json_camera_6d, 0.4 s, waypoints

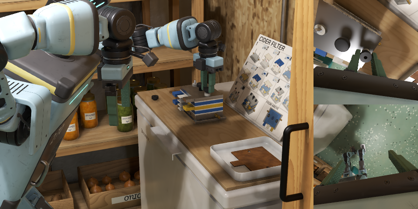R -86 14 1229, 3 93 35, -17 35 -92, 110. L 184 -59 1877, 3 93 36, 58 28 -76, 28. Base. Camera 748, -3 -93 -35
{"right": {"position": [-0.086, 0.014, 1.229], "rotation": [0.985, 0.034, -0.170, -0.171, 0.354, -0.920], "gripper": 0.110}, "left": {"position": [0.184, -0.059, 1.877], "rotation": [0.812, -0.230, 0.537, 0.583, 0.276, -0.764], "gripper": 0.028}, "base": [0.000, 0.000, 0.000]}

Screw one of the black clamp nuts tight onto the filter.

{"right": {"position": [-0.087, 0.014, 1.229], "rotation": [0.985, 0.034, -0.170, -0.171, 0.354, -0.920], "gripper": 0.110}, "left": {"position": [0.182, -0.060, 1.877], "rotation": [0.942, 0.103, -0.319, -0.335, 0.345, -0.877], "gripper": 0.000}, "base": [0.000, 0.000, 0.000]}
